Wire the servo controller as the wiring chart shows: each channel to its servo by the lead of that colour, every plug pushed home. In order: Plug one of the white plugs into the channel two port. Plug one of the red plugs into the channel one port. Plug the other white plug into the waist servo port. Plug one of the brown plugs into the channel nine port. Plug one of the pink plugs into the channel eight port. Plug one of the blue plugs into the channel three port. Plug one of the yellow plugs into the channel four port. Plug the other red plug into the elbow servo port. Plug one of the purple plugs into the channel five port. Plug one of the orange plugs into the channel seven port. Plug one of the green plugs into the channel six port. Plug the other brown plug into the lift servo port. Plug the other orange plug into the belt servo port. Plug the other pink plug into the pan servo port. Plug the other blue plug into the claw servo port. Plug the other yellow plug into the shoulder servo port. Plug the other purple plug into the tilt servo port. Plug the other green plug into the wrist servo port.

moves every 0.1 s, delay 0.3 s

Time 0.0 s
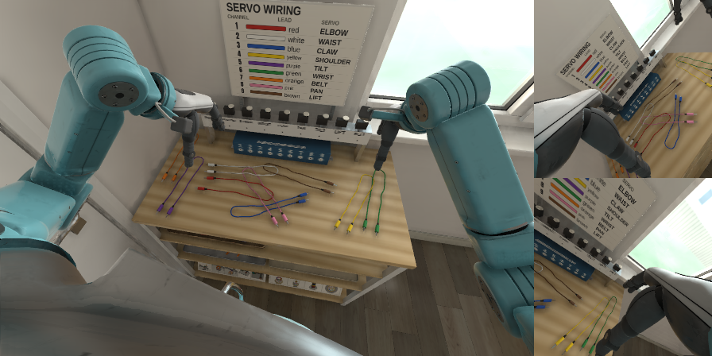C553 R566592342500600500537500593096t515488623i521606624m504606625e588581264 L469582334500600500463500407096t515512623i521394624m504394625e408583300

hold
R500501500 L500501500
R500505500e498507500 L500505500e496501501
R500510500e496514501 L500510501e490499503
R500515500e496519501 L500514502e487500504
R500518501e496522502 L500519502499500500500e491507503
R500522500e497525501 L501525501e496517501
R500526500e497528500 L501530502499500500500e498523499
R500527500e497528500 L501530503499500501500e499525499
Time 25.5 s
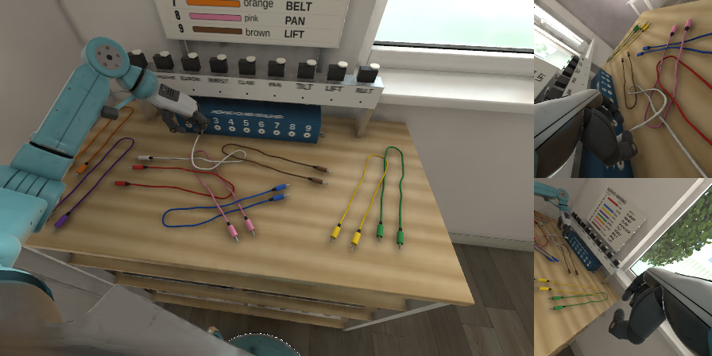C553 R603549277488595529475469592009t518529607i518564608m506543574e625571204 L449598358498598517402501482010t518471606i518435607m507457570e396579288

L473500491502466500500e497513473
L473501492502466500500
L473501492503465501500
L473502492502465502500
L474505491502467502500
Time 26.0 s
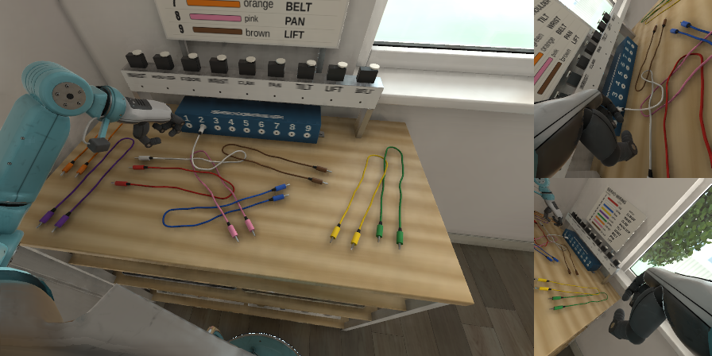C553 R603550277488595529475469592009t518529607i518564608m506543574e625572205 L437596350489598519427505432010t518471606i518435607m507457574e392585274

L476511490502469502500
L480515489501472503500
L486515491500479502500
L491512494500487501500
L495507497500494501500
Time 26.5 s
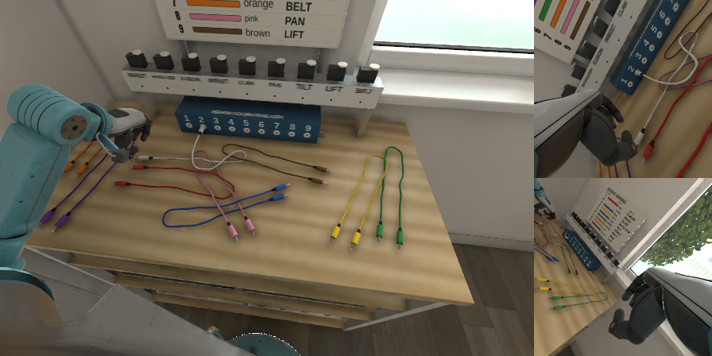C553 R603549277488595529475469592009t518529607i518564608m506543574e625571205 L422599345476596512485509402010t518471606i518435607m507457574e395592264

L499503499500498501500
L500501500
hold
hold
L501505500497500500500
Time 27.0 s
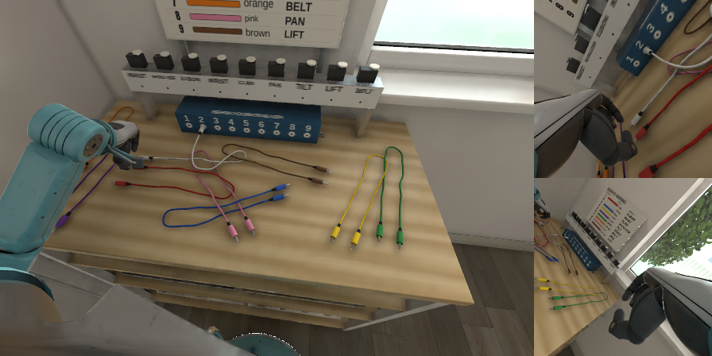C553 R603549277488595529475469592009t518529607i518564608m506543574e625571205 L418603342473596508502509400010t518471606i518435607m507457574e396594262

L501511500495500500500t500496499i500503499m500500499
L500516500494500500500t500498500i500502500m500500501
L500518500494500500500t500497499i500503499m499500500
L501516500497499500500t500494498i501506498m500500498
L501511498499498500500t500501500i500501500m500499500
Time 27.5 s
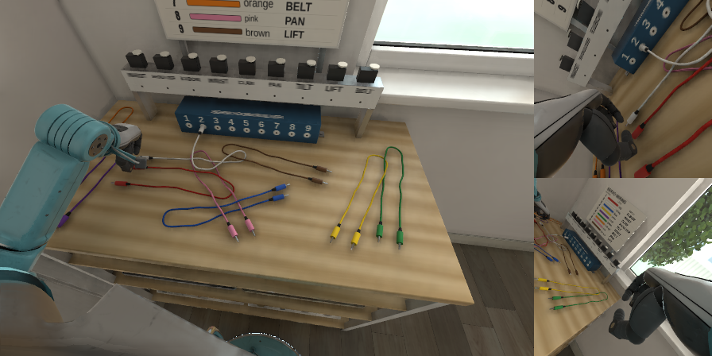C553 R603550277488595529475469592009t518529607i518564608m506543574e625571204 L418607342473596502502503400007t518468606i518437607m507457573e397594262

L500507495500495500500t500497499i501504499m500500499
L500503492500492500500t500503502i500498502m500500502
L501502492500492500500
L501502493500493500500i499497501
L500502495500495500500
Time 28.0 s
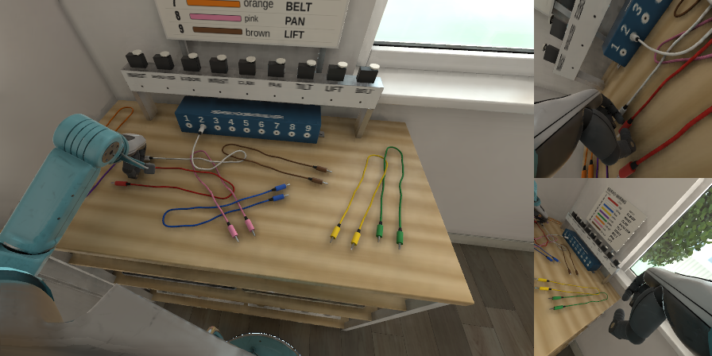C553 R603549277488595529475469592009t518529607i518564608m506543574e625571205 L418612340473596497509500400002t518466605i519440607m506457573e399596261

L500503498
hold
hold
hold
hold
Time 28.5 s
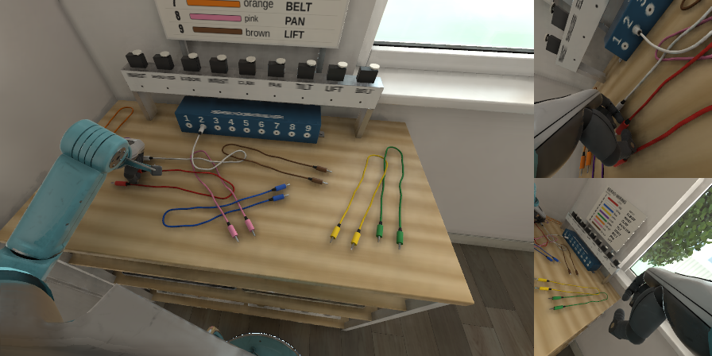C553 R603549277488595529475469592009t518529607i518564608m506543574e625571205 L419613338473596496516500401006t518468607i518437608m506457574e400597260

Lt500495500i501505500
L500501500
hold
Lt500501500i499500500
Lt500498498i500504498m500500499
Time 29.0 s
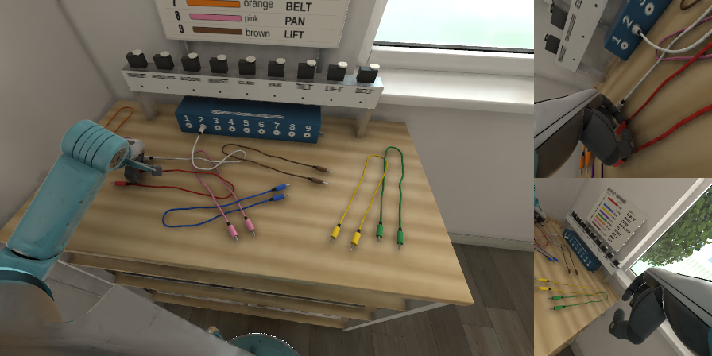C553 R603549277488595529475469592009t518529607i518564608m506543574e625571205 L419614338473596496516500401001t518465607i518441608m506457574e400597260

Lt501493495i502509495m500500497
Lt501489493i502512493
Lm500500497
Lt501489495i503512494m500500497
Lm500500497
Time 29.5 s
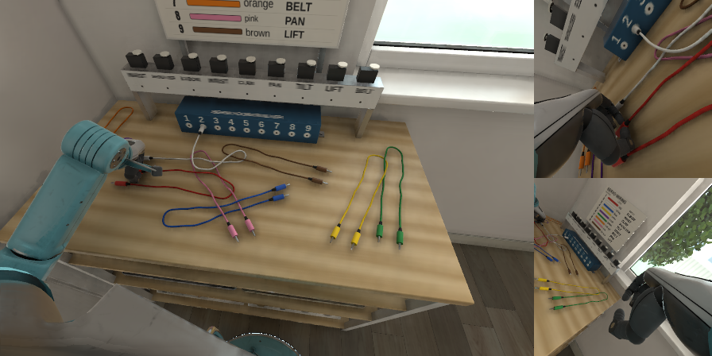C553 R603550277488595529475469592009t518529607i518564608m506543574e625571205 L419614338473596495516500401000t518464605i518442607m507457572e400597260

Lm500500497
Lm500500497
hold
Lt503489494m500500497
L500498500
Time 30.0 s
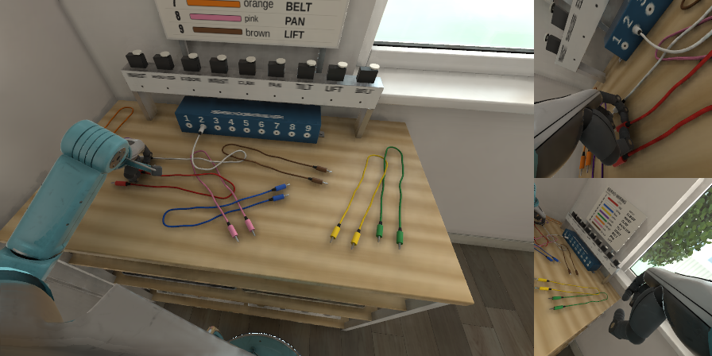C553 R603550277488595529475469592009t518529607i518564608m506543574e625571205 L418613338473596496516500401000t517463605i526445607m507457567e400597260

L500493500
L500486500t504490494i495510493m500499498
L500479500
L500478500
L500483500
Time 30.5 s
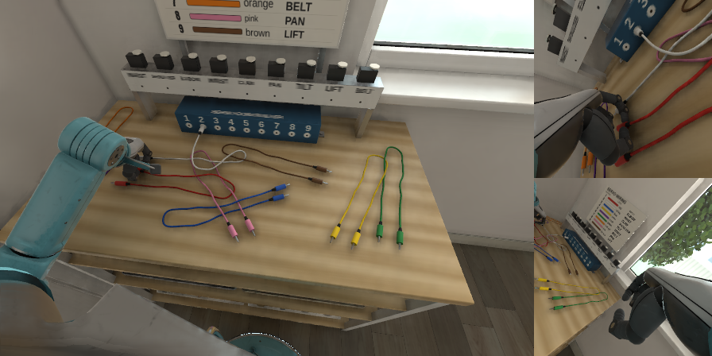C553 R603549277488595529475469592009t518529607i518564608m506543574e625571205 L419610338473596496516500401000t517463605i526444607m507456564e400597262

L500490500
Lt504489495i497512492m500499500
hold
L500499500
hold
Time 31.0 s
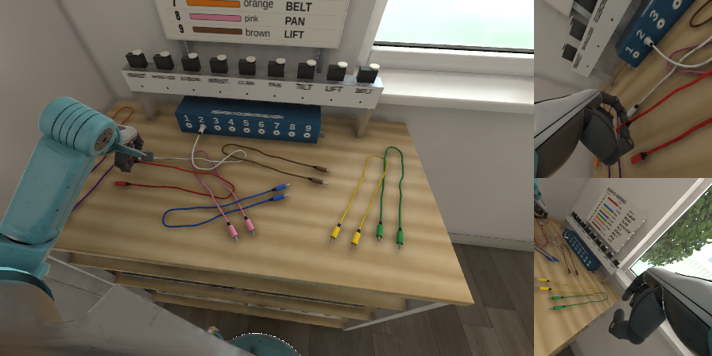C553 R603549277488595529475469592009t518529607i518564608m506543574e625571205 L419603338473596496516500401000t518463605i523444608m507455563e399595266

Li500511493
hold
L501500501500503500500
L503499503500507500500
L506496505501514499500
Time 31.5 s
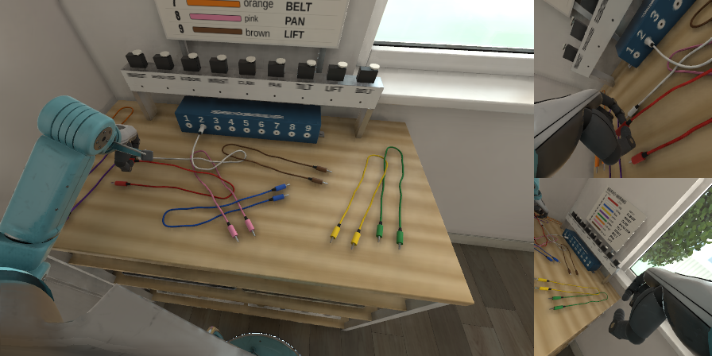C553 R603549277488595529475469592009t518529607i518564608m506543574e625571205 L419603338473596496516500401000t520464606i522443608m507455563e399595267

L509494507502523497500
L511493508502529496500
L512492509501532496500
L513492510501533496500
L513492510501533496500
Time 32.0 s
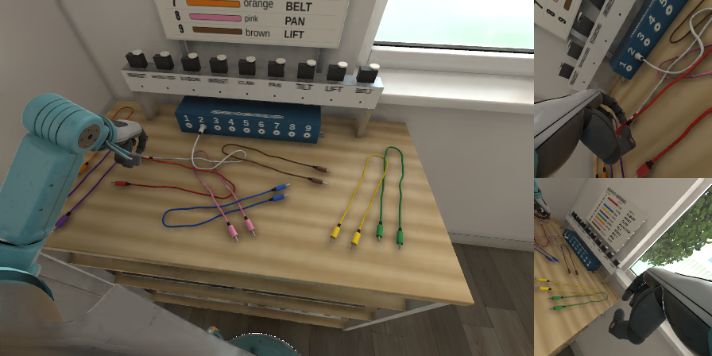C553 R603549277488595529475469592009t518529607i518564608m506543574e625571205 L422601341476597506484502401000t520464606i522443608m507455563e396593264

L514492510500533495500
L514493510500533495500
L514496511499533495500e497489519
L515500511498533496500e500489524
L516503511498534496500
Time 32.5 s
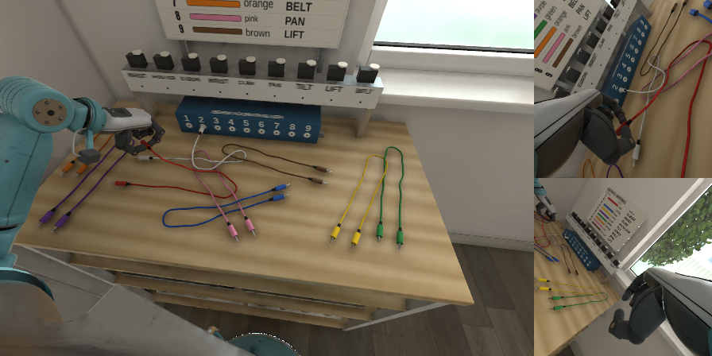C553 R603549277488595529475469592009t518529607i518564608m506543574e625572205 L430596347491598517430506428000t520464606i522443608m507455563e391587268

L516504512498534496500
L515504513498532497500
L515505513498531497500
L513508515498526498500
L510511519498519499500t503489495i499512492
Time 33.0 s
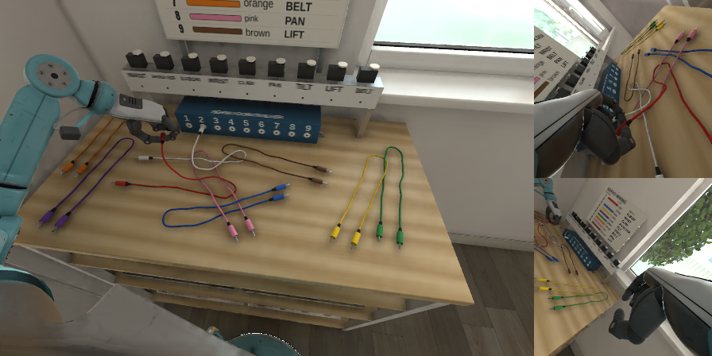C553 R603549277488595529475469592009t518529607i518564608m506543574e625571205 L439598353507599513402510481000t520464606i522443608m507455563e393579283

L508515521499511500500
L506517523
L503516520
L502511515500500500500
L501506509
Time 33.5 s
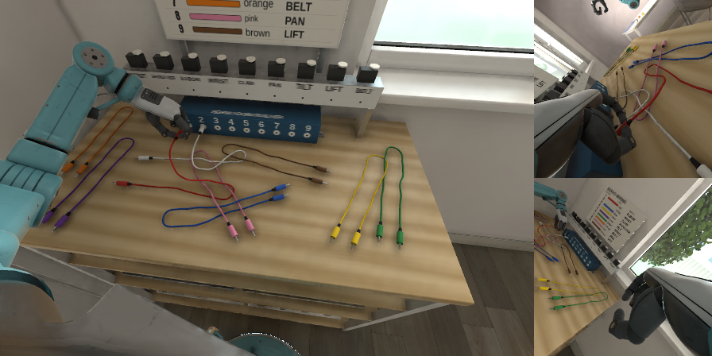C553 R603549277489595529475469592009t518529607i518564608m506543574e625571204 L444604363513599507401512511000t521464606i523444608m507455563e403576299

L500503504
hold
hold
hold
L500499501
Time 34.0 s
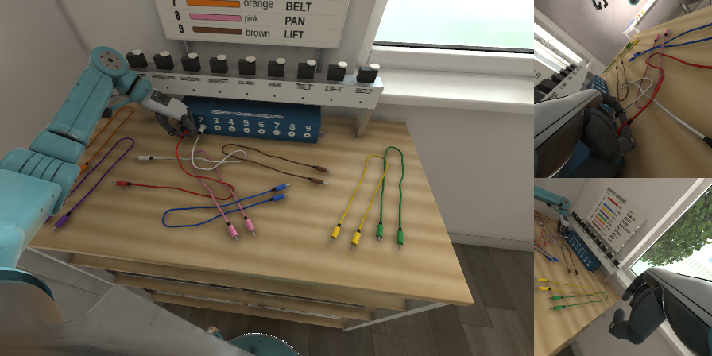C553 R603549277488595529475469592009t518529607i518564608m506543574e625571205 L445608367513599507401512512000t521464606i523444608m507455563e407575302

L499499503
L500499505
L501499506
L501500505
L501500504501500500500
L500501504504499500500
L500501504506499499500
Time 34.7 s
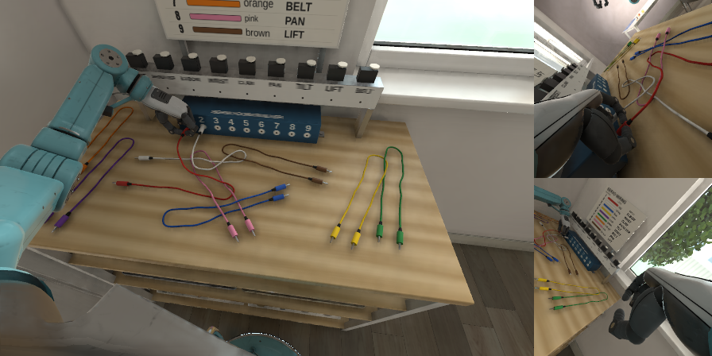C553 R603549277488595529475469592009t518529607i518564608m506543574e625571204 L445607370513599507401512511000t521464606i523444608m507455563e409574304

L500502504505499499500
L500501504504499499500
hold
hold
hold
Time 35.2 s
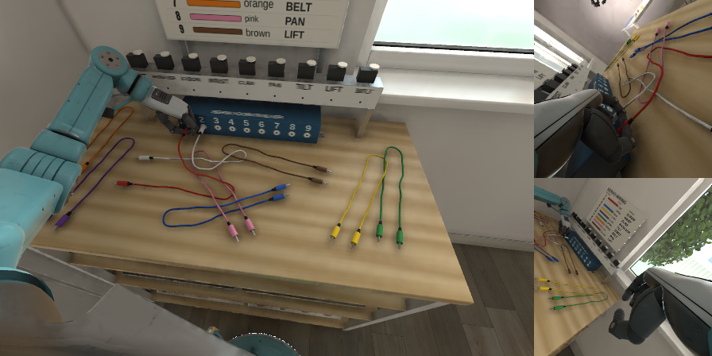C553 R603549277488595529475469592009t518529607i518564608m506543574e625572205 L445608371513598513401512512000t522464606i523444608m507455563e408575303

L500500499
L500500496i498513491
L499500493
L498499491
Li501511493
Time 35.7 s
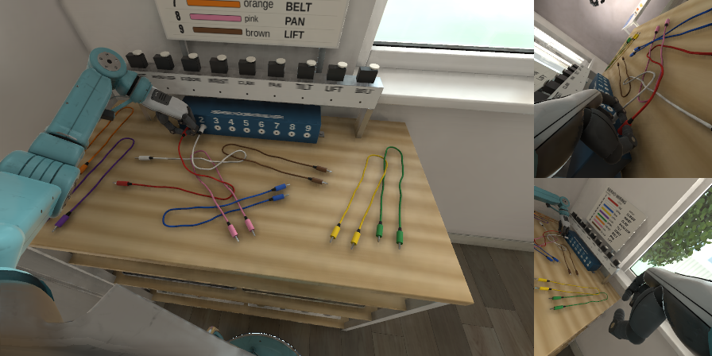C553 R603549277488595529475469592009t518529607i518564608m506543574e625571205 L445608370514598515401512511000t522464606i523444608m507455563e406576301

L500500498
hold
L500500499i502510494
hold
hold
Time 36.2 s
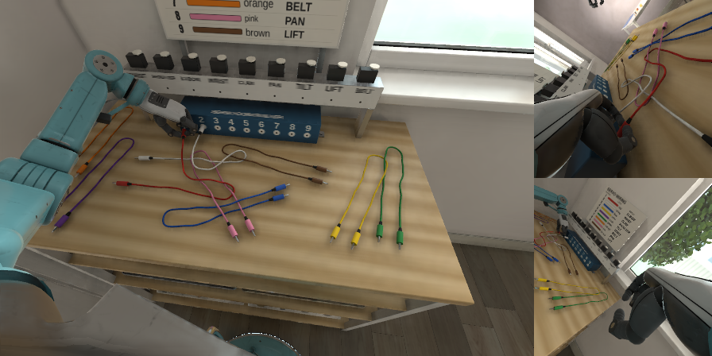C553 R603549277488595529475469592009t518529607i518564608m506543574e625571204 L444607368514598515401512511000t523464606i519444607m507455563e404577299

L501500501499505500500
L502500502498510501500
L502500503498512501500
L502500503498511501500
L501500502499507500500
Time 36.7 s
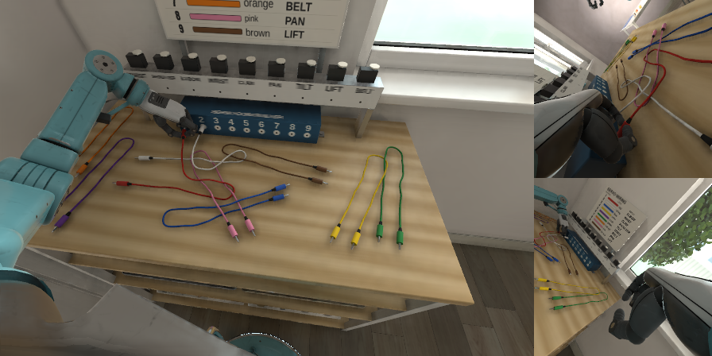C553 R603549277488595529475469592009t518529607i518564608m506543574e625571205 L444607367514598514402512514000t523464606i519444607m507455563e405577300

L500500501500503500500t499489494i502510493
hold
hold
L500500501
L500500502
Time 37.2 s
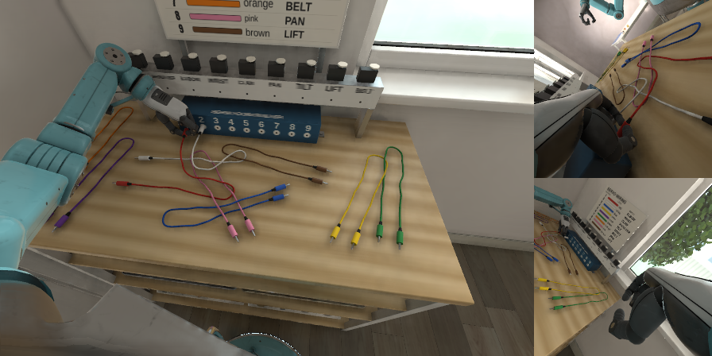C553 R603549277488595529475469592009t518529607i518564608m506543574e625571205 L445607368516598509405512529000t523464606i519444607m507455563e410573306

L500500503
L500500504
L501500504503498499500t498489494
L501501503505497499500
L500500502504498499500
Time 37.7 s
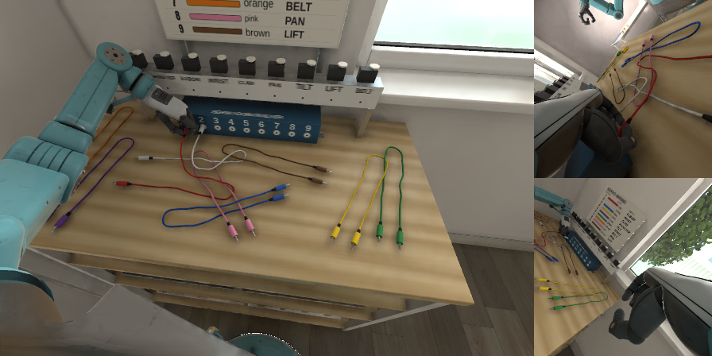C553 R603549277488595529475469592009t518529607i518564608m506543574e625571205 L445607369515598509405512528000t522464606i519444607m507455563e411572307

L500500502503499499500
hold
hold
hold
L499499501509495498500t498487493i503513491
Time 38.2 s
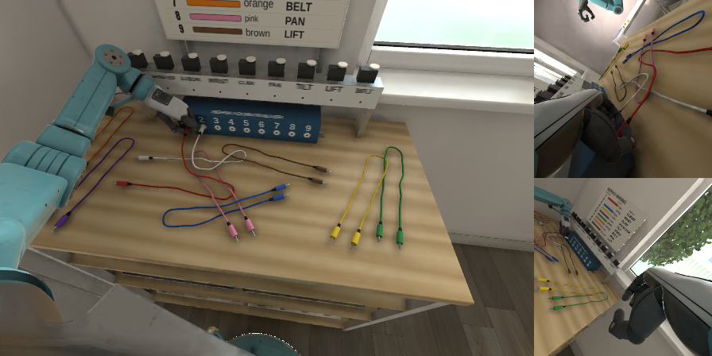C553 R603549277488595529475469592009t518529607i518564608m506543574e625571205 L445608371516597516404512526000t522464606i519443607m507455563e409574305

L499499501516490496500t499482489i504517487
L498498501513492496500i504518487
L498497504507496498500t499480488i504519486
L498498507
L498498508i504520486
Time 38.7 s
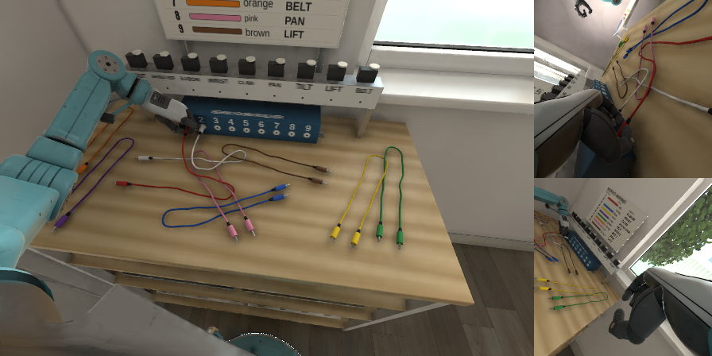C553 R603549277488595529475469592009t518529607i518564608m506543574e625571205 L445608371517594530403512520000t521464606i519443608m507455563e404579297

L498498510
L498498510
L498499508501499500500
L498500506
L499500506
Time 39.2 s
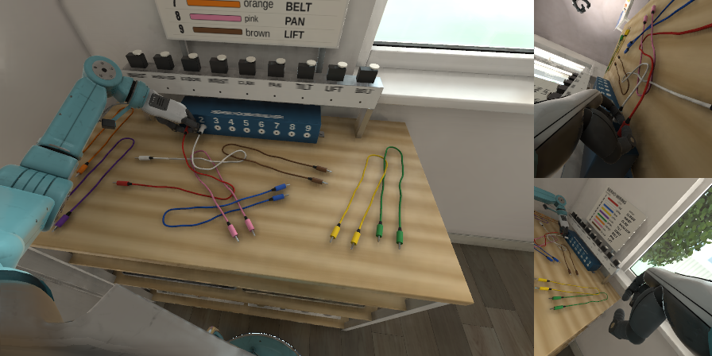C553 R603549277488595529475469592009t518529607i518564608m506543574e625571205 L445607373518592534403512519000t521463607i519443608m507455563e404579298

hold
hold
L499500503t499490494i502512493
L500500500500500500500t499500500i500501500
Lt500501500i500499500
L500500499t500502500i499498500
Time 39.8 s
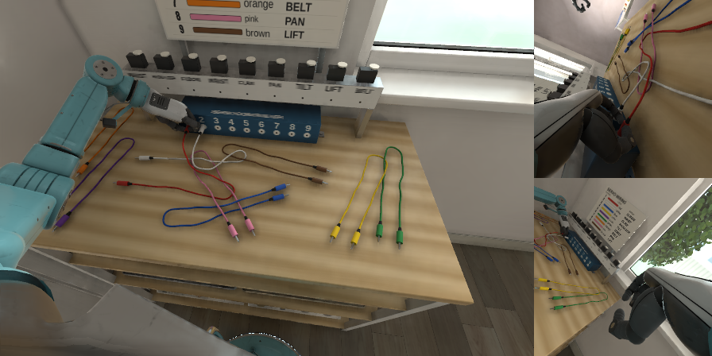C553 R603549277488595529475469592009t518529607i518564608m506543574e625572205 L445607374518592534402512519000t521463607i519443608m507455563e404579298

L499495496500498500500t500502500i499497500
L498488492500496500500t500503501i499497500
L496482484499490501500t499506501i499494500m500501504
L494480477498482502500t498505500m500500506
L492483471498474502500t497503499m500500506e474505463
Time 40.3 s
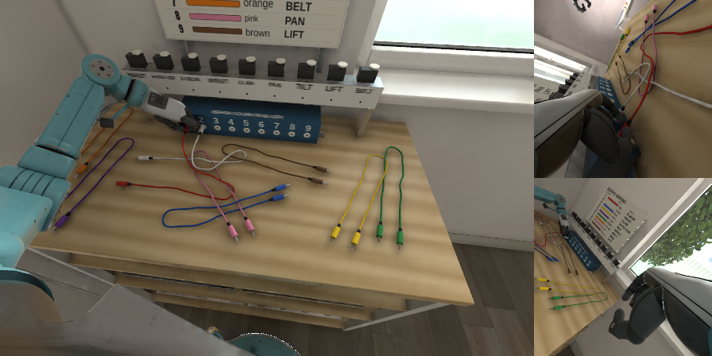C553 R603550277488595529475469592009t518529607i518564608m506543574e625571204 L445605372517592535402512516004t521466607i518440608m507455563e402579295

L491487470498469501500m500500506e478508460
L489491474498467501500i500500499m500501505e485508465
L488493480498466501500m500501504e491508473
L485496488497466501500e497507483
L482498495496466501500e501506492
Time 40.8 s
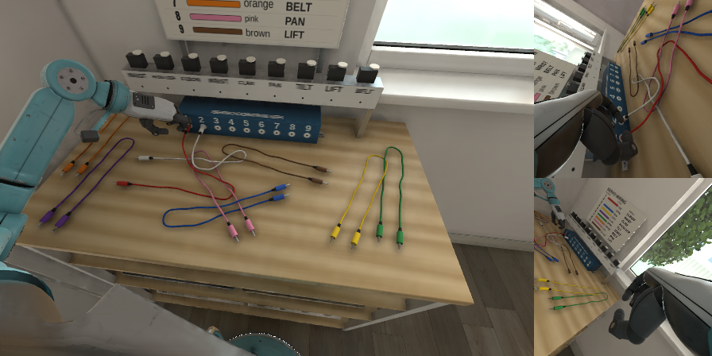C553 R603550277488595529475469592009t518529607i518564608m506543574e625572205 L439597358497594535405508469011t518471607i518435608m507456572e391582278

L481499499497465500500
L481501501497465500500
L480503500497466500500
L480505499497466500500
L481510495497467499500
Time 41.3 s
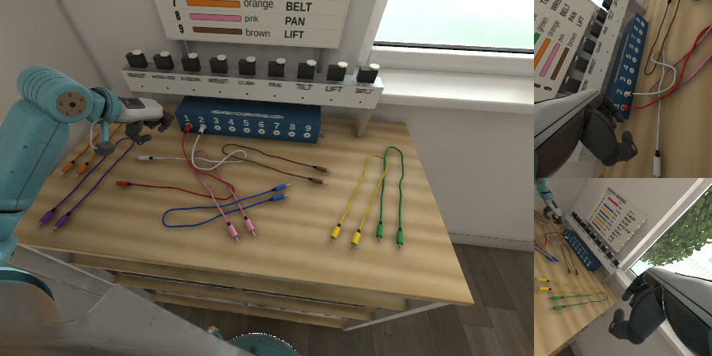C553 R603549277488595529475469592009t518529607i518564608m506543574e625571205 L430596354479595523438505422010t518471607i518435608m507456574e391585273

L484515493497470499500
L488514493498477500500
L492511494499485500500
L496506496500493500500
hold
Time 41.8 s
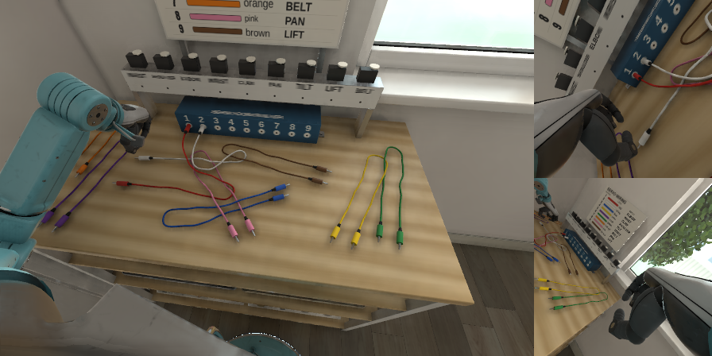C553 R603550277488595529475469592009t518529607i518564608m506543574e625571204 L420601351472596502495500400010t518471607i518435608m507456574e395589274

L500500500499499500500
hold
L500500500500500500500
hold
hold
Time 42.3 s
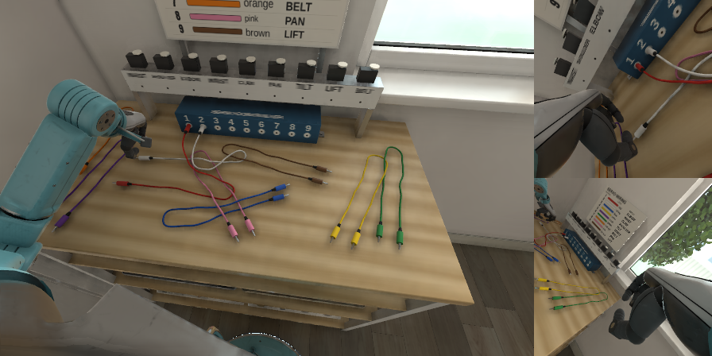C553 R603550277488595529475469592009t518529607i518564608m506543574e625571204 L419603350472596499502499400010t518471607i518435608m507456574e396590273

L500508500500501500500
L501516500500502500500
L501521500
L501520501500501500500
L501516500
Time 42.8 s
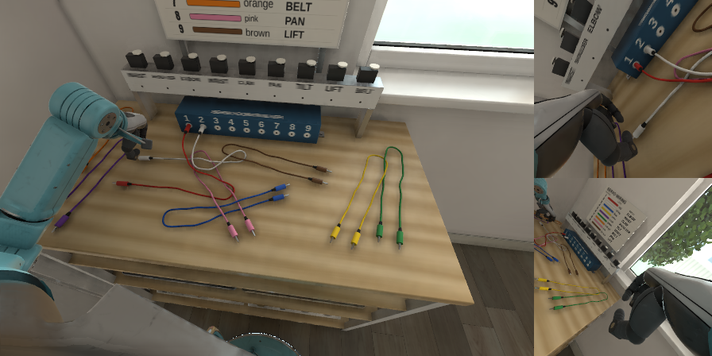C553 R603550277488595529475469592009t518529607i518564608m506543574e625571205 L419606350472596500501500400010t518471607i518435608m507456574e396591271

L501511500
hold
L500502500
hold
hold
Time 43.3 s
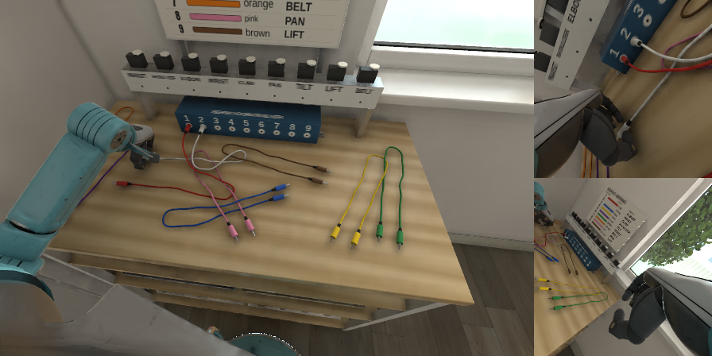C553 R603549277488595529475469592009t518529607i518564608m506543574e625571205 L419613350472596500500500400010t518471607i518435608m507456574e397593268

Lt500497500i500503500
L500501500t500495499i500505500
Lt500495500
Li501505500
Li501505500
Lt500499500i501505500
Lt500501499i500501499
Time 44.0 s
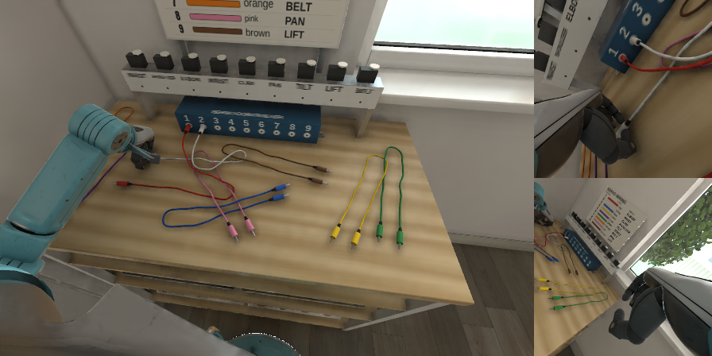C553 R603550277488595529475469592009t518529607i518564608m506543574e625571205 L419614350472596500500500400004t518467606i518439608m507456574e397593268

L500500500t501495496i501505497m500500498
L500495500t501490494i501508494m500500497
L500489500t501489494i502510494m500500497
L500482500t501490495i502510495m500500497
L500478500t500494498i501506498m500500497
